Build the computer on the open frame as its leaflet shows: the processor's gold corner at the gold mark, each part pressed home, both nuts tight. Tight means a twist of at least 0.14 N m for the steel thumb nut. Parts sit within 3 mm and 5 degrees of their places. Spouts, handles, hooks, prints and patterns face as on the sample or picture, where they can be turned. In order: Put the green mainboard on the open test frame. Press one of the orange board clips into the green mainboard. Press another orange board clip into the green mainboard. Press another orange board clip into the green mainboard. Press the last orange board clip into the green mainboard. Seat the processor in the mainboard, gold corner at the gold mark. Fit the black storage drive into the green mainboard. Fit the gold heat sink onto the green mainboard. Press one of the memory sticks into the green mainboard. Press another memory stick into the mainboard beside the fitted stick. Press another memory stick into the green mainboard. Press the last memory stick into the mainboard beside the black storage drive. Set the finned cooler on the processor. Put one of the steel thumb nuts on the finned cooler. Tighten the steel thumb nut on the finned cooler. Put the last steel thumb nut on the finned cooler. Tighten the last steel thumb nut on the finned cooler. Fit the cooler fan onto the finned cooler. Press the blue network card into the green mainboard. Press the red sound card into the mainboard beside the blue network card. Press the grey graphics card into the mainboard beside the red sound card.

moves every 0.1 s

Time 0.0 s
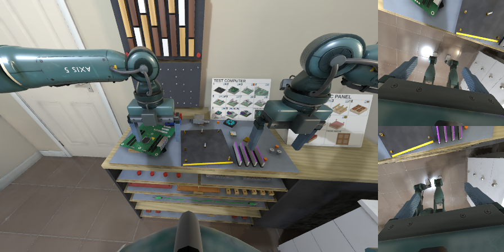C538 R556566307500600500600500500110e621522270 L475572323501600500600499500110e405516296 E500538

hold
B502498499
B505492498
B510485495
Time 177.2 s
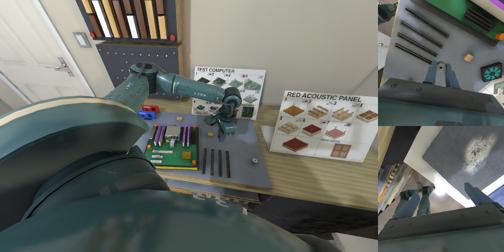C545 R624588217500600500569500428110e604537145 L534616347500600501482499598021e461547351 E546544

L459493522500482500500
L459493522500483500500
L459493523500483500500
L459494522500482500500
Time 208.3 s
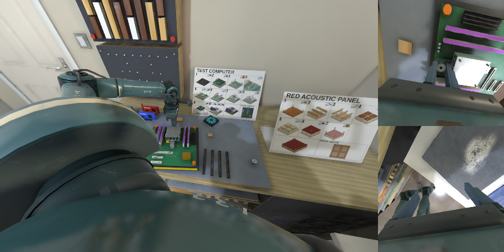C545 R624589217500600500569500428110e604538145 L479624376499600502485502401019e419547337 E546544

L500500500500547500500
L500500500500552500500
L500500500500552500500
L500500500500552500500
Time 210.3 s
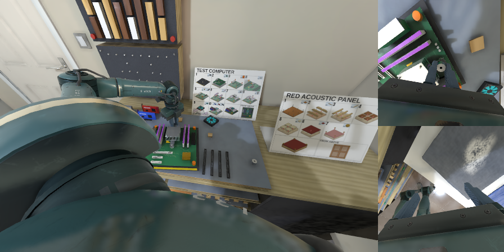C545 R624589217500600500569500428110e604538144 L479624376500600501578500563019e419547337 E546544

L499499501501552500500
L499499501502552500500
L499499501502552500500
L499499501501553500500
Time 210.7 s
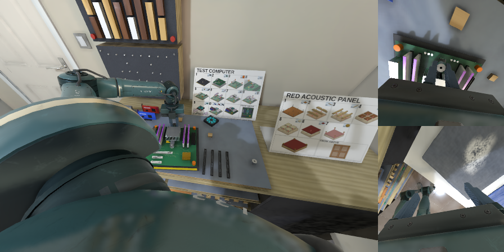C545 R624589217500600500569500428110e604538144 L479624376500600501600500491019e419547337 E546544

L500499501501541500500
L500499501501520500500
hold
hold
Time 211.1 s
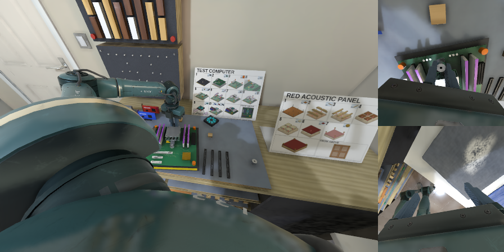C545 R624589217500600500569500428110e604538144 L479624376500600501589501455019e419547337 E546544

L500499501501500500510
L500499501501500500506
hold
hold
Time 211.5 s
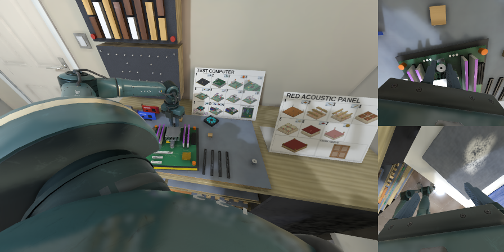C545 R624589217500600500569500428110e604538145 L479623376500600502589501455025e419547337 E546544

L500501499500496500500
L500501499500478500500
L500500500500459500500
L500500500499450499500
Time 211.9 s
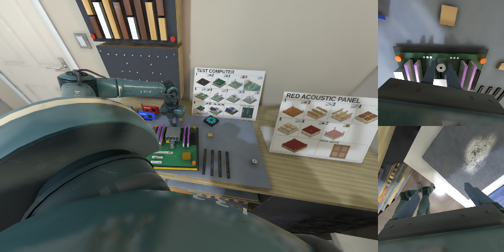C545 R624589217500600500569500428110e604538145 L479623376499600502599501484025e419547337 E546544

L500500500499448499500
L500500500500448500500
L500500500500448500500
L500500500500448500500e500497501
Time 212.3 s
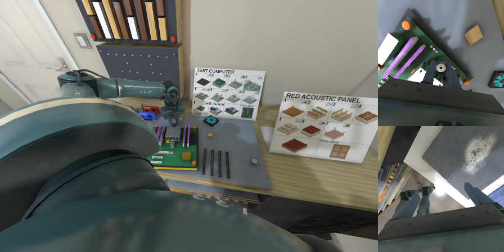C545 R624589217500600500569500428110e604538145 L479624376500600502581499558025e419548337 E546544

L500500500500450500500
L500500501500469499500
hold
L500500500500498500500
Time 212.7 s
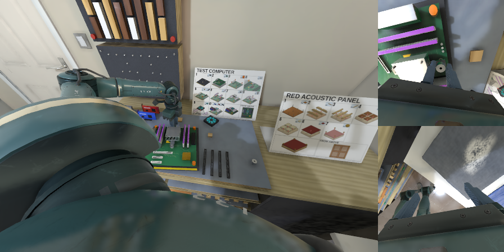C545 R624589217500600500569500428110e604538145 L478624376500600502545499589025e419547337 E546544

hold
L501500500500500500493
L500500500
L500500500500501500493
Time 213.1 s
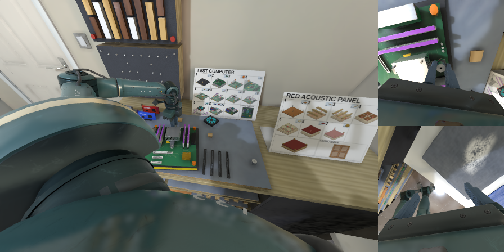C545 R624589217500600500569500428110e604538145 L479624376500600502545499589020e419547337 E546544

hold
L500500500500500500493
hold
L500500500500506500500
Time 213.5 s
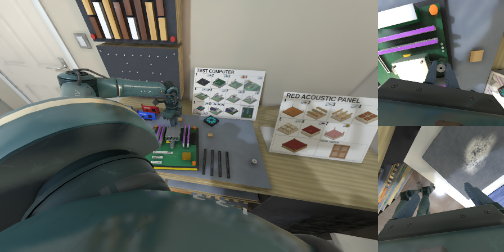C545 R624589217500600500569500428110e604538145 L479624376500600502546499589019e419547337 E546544

L500500500500516500500
L500500500500527500500
L500500500500535500500
L500500500500535500500
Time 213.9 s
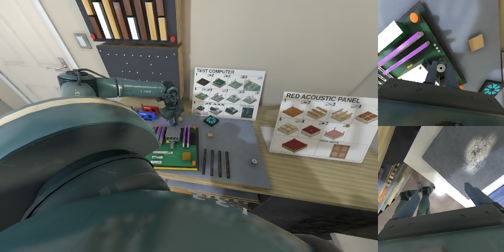C545 R624589217500600500569500428110e604538145 L479624376500600501579499562019e419547337 E546544

L500500500500530500500
L500500500501524500500
L500500500501520500500
L500500500500514500500
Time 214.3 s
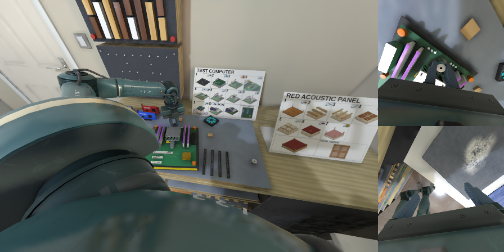C545 R624589217500600500569500428110e604538145 L479624376500600502594500533019e419547337 E546544

L500500500500507500500
hold
hold
L500499500500501500510
L500499500500501500506
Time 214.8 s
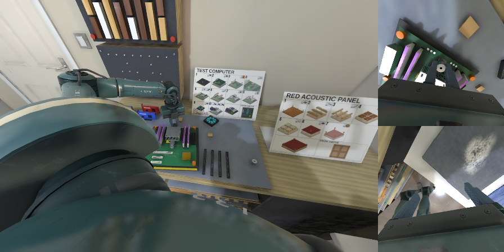C545 R624589217500600500569500428110e604538144 L479624376500600501595500530025e419547337 E546544

hold
hold
hold
hold
Re500507500 L499494500e497504498
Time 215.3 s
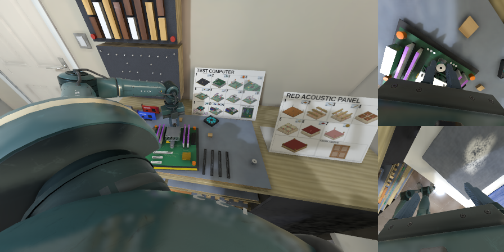C545 R624589217500600500569500428110e604538145 L479623376500600501596500529025e419547337 E546544

L500487500
L502478498500498500500
L507472497500496500515
L516479491500493500500
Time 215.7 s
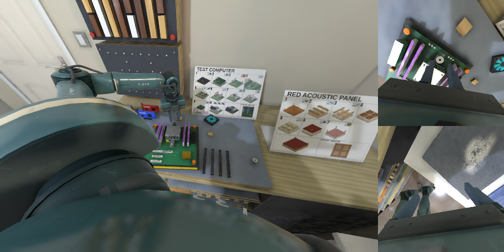C545 R624587217500600500569499428110e604538145 L481612375500600502594500533035e418545337 E546544

L526489486500488500500
L534497482500484500500
L538502480500482500500
L540505479500481500500
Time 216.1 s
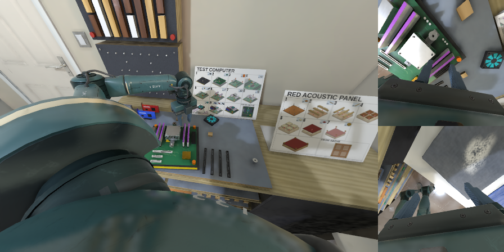C545 R624587217500600500569499428110e604538145 L496611367500600502584499555040e424550341 E546544

L540505479500481500500
L540506479500481500500
L540506479500481500500e532516510
L540507479500481500500e536515509
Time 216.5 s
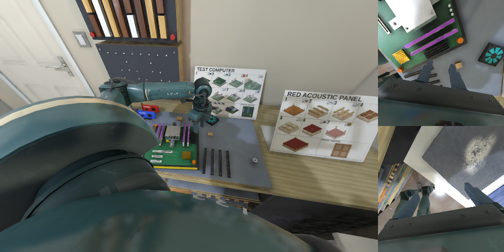C545 R624587217500600500569499428110e604538145 L513614358499600502565499576040e438558345 E546544

L539506480500481500500e536514507
L539506479500481500500
L540506479500481500500
L540507479500481499500
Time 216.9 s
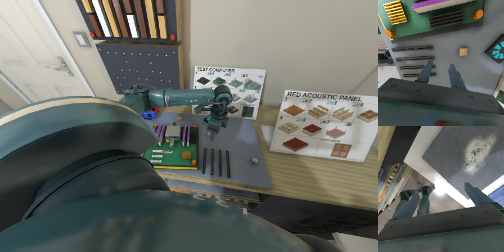C545 R624587217500600500569499428110e604538145 L531617349499600502541499591040e455564347 E546544

L540506479500481499500
L540506479500481500500
L540506479500481500500
L539506479500481499500
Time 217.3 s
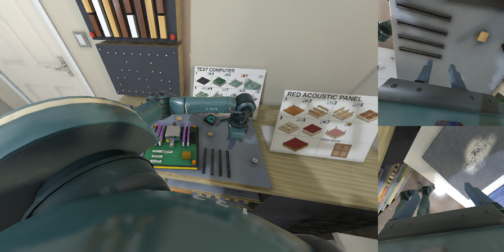C545 R624587217500600500569499428110e604538145 L548619340499600501513499599040e473570345 E546544

L539506479500481499500
L539506479500481500500
L539506480500482500500
L537506480500483500500
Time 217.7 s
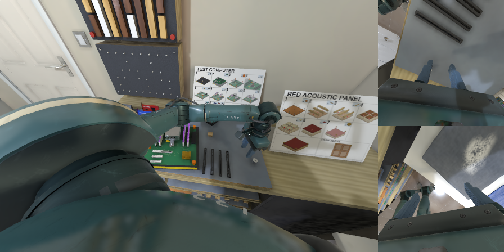C545 R624587217500600500569499428110e604538145 L565622331499600501485499599040e490573339 E546544

L532505482501484499500
L523504487501489499500
L515502493500493499500
L507501497
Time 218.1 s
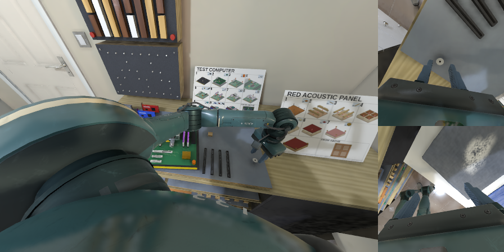C545 R624587217500600500569499428110e604538145 L574624326499600501470499595040e500574334 E546544

hold
hold
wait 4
L500504500
L500509500
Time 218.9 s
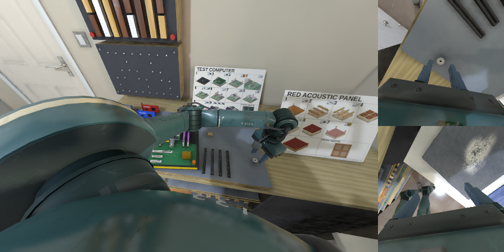C545 R624587217500600500569500428110e604538145 L574624326500600501470499595040e501574333 E546544

L500515500
L500517500
L500515500
L500511500
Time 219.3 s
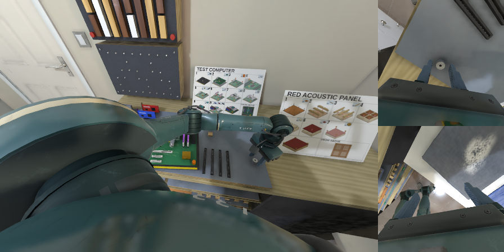C545 R624587217500600500569500428110e604538145 L574631326500600501470499595040e500576332 E546544

L500506500
hold
hold
L499500500500500500460
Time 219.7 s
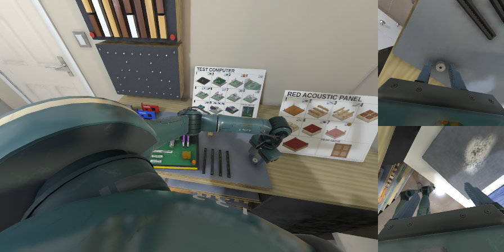C545 R624587217500600500569500428110e604538145 L574632326500600501470499595040e500577332 E546544

hold
L500500500
hold
hold
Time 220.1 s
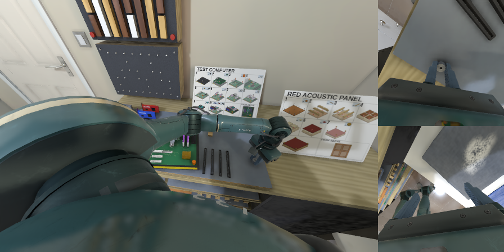C545 R624587217500600500569500428110e604538145 L574632326500600501470499595019e500577332 E546544

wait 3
L500495500
L499489500
L496480501500498500500
L490475502500495501500
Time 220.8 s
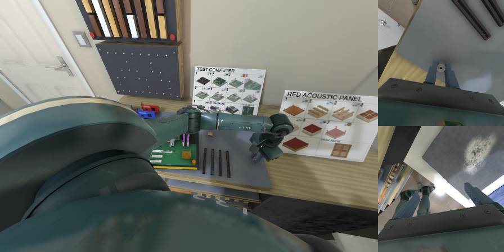C545 R624587217500600500569500428110e604538145 L573628326500600501469499595019e499575333 E546544

L480479504500491500500
L471487506500487500500e474504511
L464493508500484501500e468508510
L462495508500482501500
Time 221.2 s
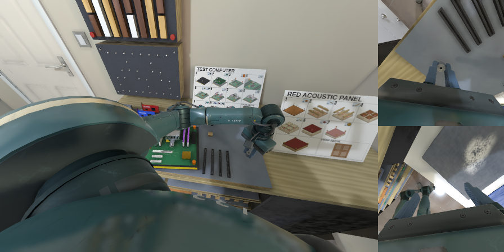C545 R624587217500600500569500428110e604538145 L562621328499600502452498588019e489576338 E546544

L463496508500482500500
L462496507500482500500
L462496507499482500500
L462496508499483500500
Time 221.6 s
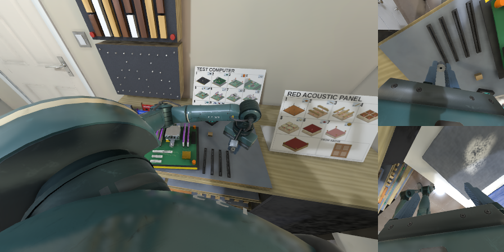C545 R624587217500600500569500428110e604538145 L545619331500600501430499571019e473577342 E546544

L462496508500483501500
L462496508500482501500
L462496508500482500500
L462496508500482500500
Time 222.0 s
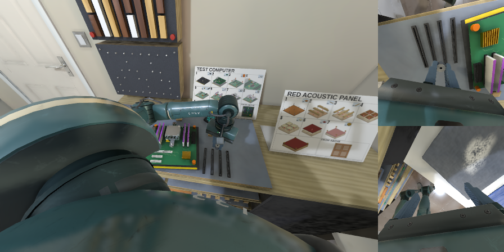C545 R624587217500600500569500428110e604538145 L529617335500600502414499551019e456575343 E546544

L462496507500482501500
L462496507500482501500
L462496508500482500500
L462496508500482500500
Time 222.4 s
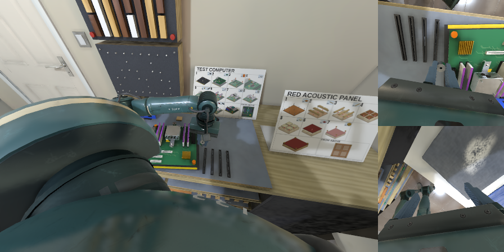C545 R624587217500600500569500428110e604538145 L512615338499600502403499525019e439569342 E546544

L462496508500482500500
L462496508500483500500
L462496507500483500500
L462496507499482500500
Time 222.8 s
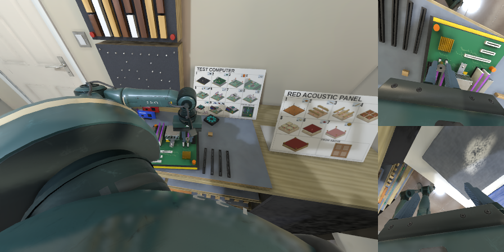C545 R624587217500600500569500428110e604538145 L495613342499600502400499499019e422555338 E546544

L462495508499482500500
L465497507500484500500
L471503506500487501500
L479509504500490500500
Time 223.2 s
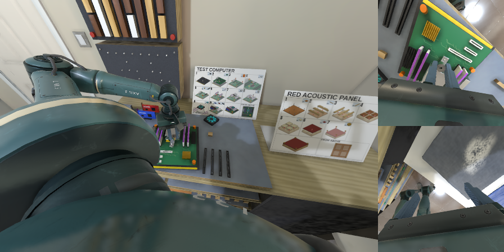C545 R624587217500600500569500428110e604538145 L481612345499600502403499476019e411535332 E546544

L489512503500494500500
L496512501
L499508500
hold
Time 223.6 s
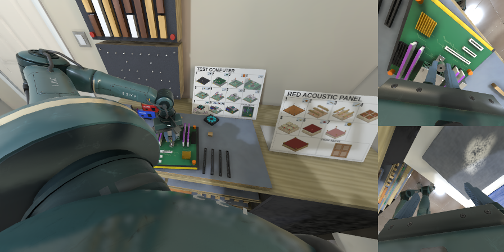C545 R624587217500600500569500428110e604538145 L477617345499600501404499471019e411533331 E546544

hold
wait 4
L501502500
L501505500
L500507500
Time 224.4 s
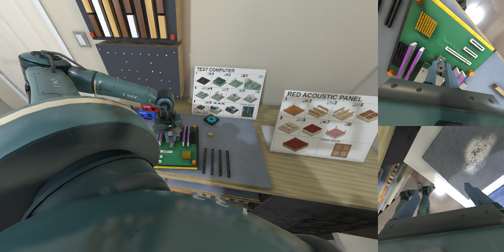C545 R624587217500600500569500428110e604538145 L478618345499600502404499471019e411534331 E546544

L500508500
L500508500
L500506500
L500503500
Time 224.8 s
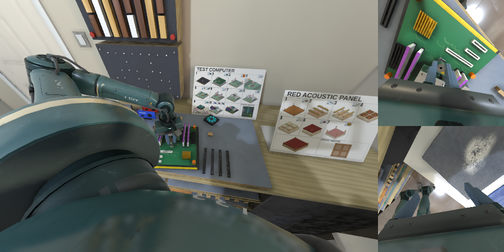C545 R624587217500600500569500428110e604538145 L478621345499600502404499471019e412536332 E546544

hold
hold
L500502501500521500500
L500502501500543500500
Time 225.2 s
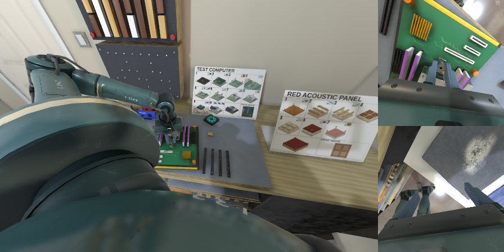C545 R624587217500600500569500428110e604538145 L478621345499600501400499491019e412536332 E546544

L500502501500552500500
L500502501500553500500
L500502501500553500500
L500502501500553500500
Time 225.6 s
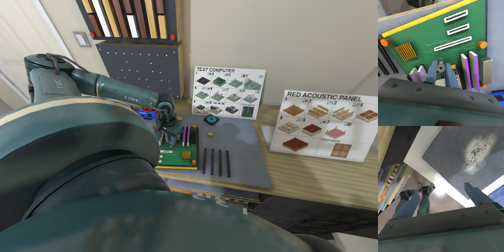C545 R624587217500600500569500428110e604538145 L478621345499600502423498563019e412535332 E546544

L500502501500553500500
L500502501500553500500
L500502501500553501500
L500502500500553501500
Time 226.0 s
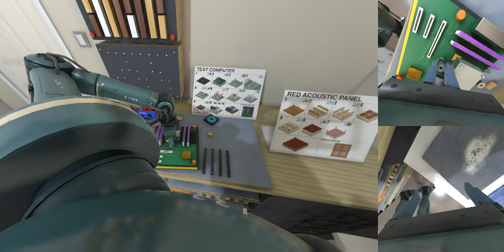C545 R624587217500600500569500428110e604538145 L478621345499600502490498599019e412535332 E546544

L500502500500553500500
L500501500500553500500
L500501500500554501500
L500501500500553501500
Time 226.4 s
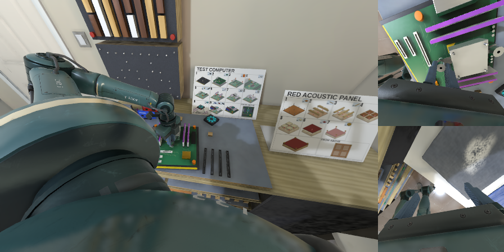C545 R624587217500600500569500428110e604538145 L478621345499600502570499571019e412535332 E546544

L500501500500553500500
L500501500500553500500
L500501500500553501500
L500501500500553501500
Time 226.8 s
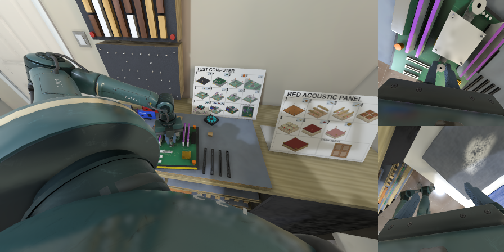C545 R624587217500600500569500428110e604538145 L478621345499600502599501511019e412535332 E546544

L500501500500553501500
L500501500500553501500
L500501500500553501500
L500501500500553501500
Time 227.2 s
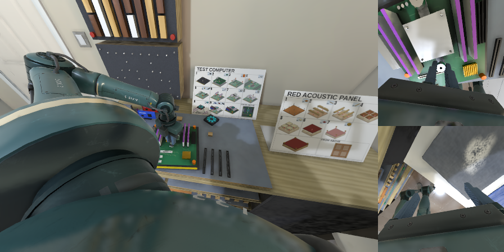C545 R624587217500600500569500428110e604538145 L478621345499600502572502430019e412534332 E546544

L499501500500552501500
L499501500500549501500
L499501500500531501500
L499501500500512501500
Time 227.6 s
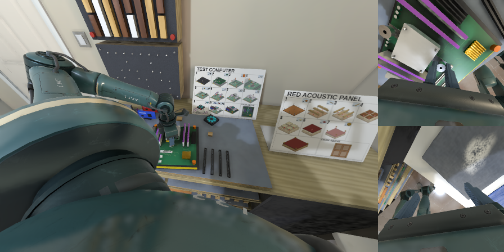C545 R624587217500600500569500428110e604538145 L478621345499600502533502406019e412534332 E546544

hold
hold
L499501500500500501510
L499501500500500501506
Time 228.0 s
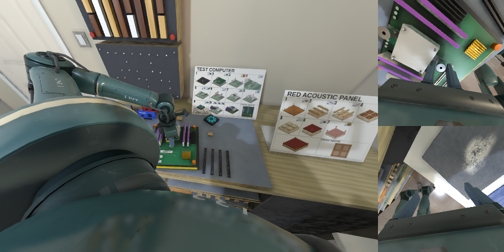C545 R624587217500600500569500428110e604538145 L478621345499600502532502405029e412534332 E546544

L500501500500496500500
L500500500500476500500
L500500500500456500500
L500500500500446500500
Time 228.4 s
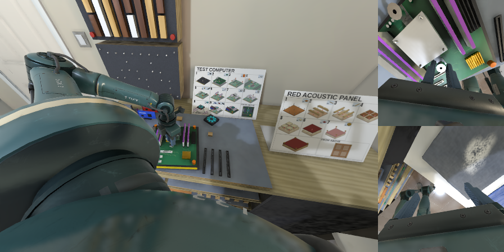C545 R624587217500600500569500428110e604538145 L478621345499600501569502428025e412534332 E546544

L500500500500444500500
L500500500500444500500
L500500500500445500500
L500500500500444500500
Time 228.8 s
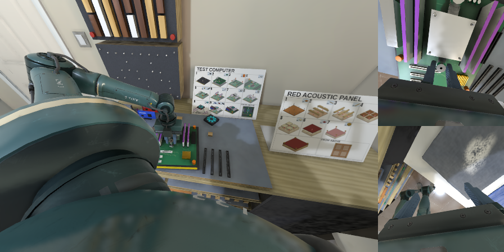C545 R624587217500600500569500428110e604538145 L478621345499600501600501503025e412535332 E546544

L500500500501443500500
L500500500501444500500
L500500500500444500500
L500500500500444499500
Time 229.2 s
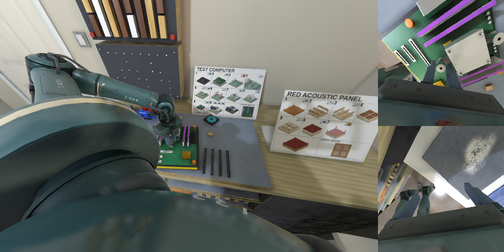C545 R624587217500600500569500428110e604538145 L478621345499600502565500576025e412535332 E546544

L500500500500444499500
L500500500500443500500
L501500500500444500500
L501500500501445500500
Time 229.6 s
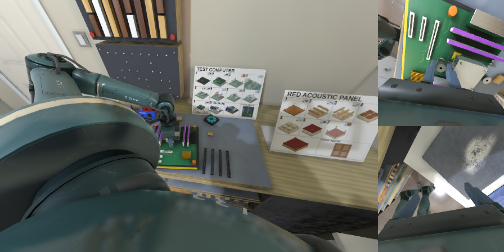C545 R624587217500600500569500428110e604538145 L478621345499600502486498599025e412535332 E546544

L500500500500444500500
L500500500500444500500
L500500500500444500500
L500500500500445500500
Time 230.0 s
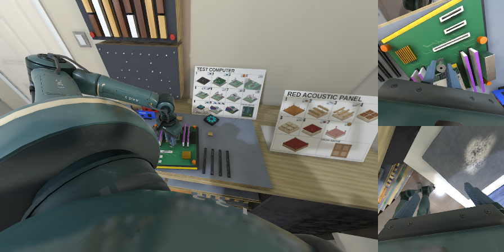C545 R624587217500600500569500428110e604538145 L478621345499600501417498556025e412535332 E546544

L499500500501445500500
L500500500501443500500
L500500500500444500500
L500500500500444500500
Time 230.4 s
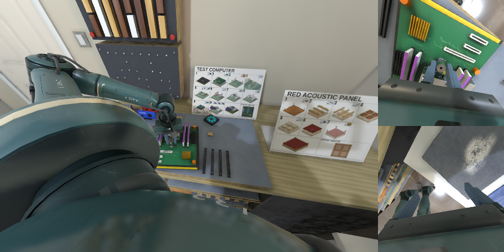C545 R624587217500600500569500428110e604538145 L478621345499600502403499476025e412535332 E546544

L500500500500443500500
L500500500500444499500
L500500500500448500500
L500499500500464500500
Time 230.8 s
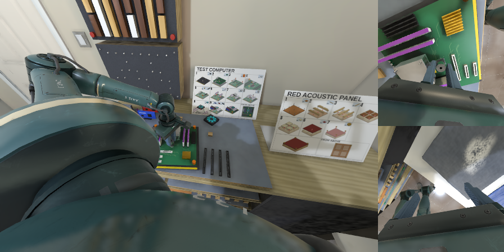C545 R624587217500600500569500428110e604538145 L478621345499600501448500415025e412535332 E546544

L500498500500483500500
L500499500500494500500
hold
hold
L500500500500500500475
